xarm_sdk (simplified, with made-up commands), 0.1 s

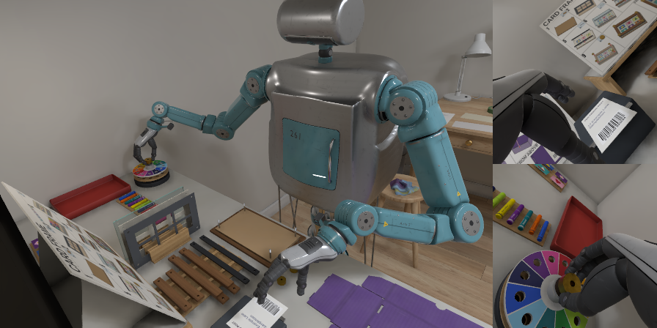R 317 -692 915, -1 0 -100, 97 -23 -1, 22, tips 14 29 124, 24 66 125, 6 65 124. L 496 198 948, 46 -12 -88, -85 23 -48, 96, tips 15 12 123, 21 -106 124, 4 -106 125. Base. Camera 849 511 1496, -60 -66 -46, -71 70 -8
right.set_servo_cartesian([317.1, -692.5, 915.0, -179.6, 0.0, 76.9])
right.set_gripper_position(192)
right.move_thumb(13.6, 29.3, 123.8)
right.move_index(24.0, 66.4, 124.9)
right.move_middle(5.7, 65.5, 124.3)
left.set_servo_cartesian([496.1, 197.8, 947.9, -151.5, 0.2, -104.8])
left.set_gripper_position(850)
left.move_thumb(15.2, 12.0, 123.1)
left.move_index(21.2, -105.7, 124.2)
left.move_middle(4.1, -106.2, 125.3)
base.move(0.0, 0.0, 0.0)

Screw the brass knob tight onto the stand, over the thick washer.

right.set_servo_cartesian([317.7, -692.8, 915.0, -179.8, 0.0, 48.8])
right.set_gripper_position(62)
right.move_thumb(18.4, 57.5, 113.0)
right.move_index(21.8, 51.9, 120.4)
right.move_middle(5.4, 53.4, 119.5)
left.set_servo_cartesian([496.2, 197.8, 947.7, -151.5, 0.2, -104.8])
base.move(-0.2, -0.1, 0.0)
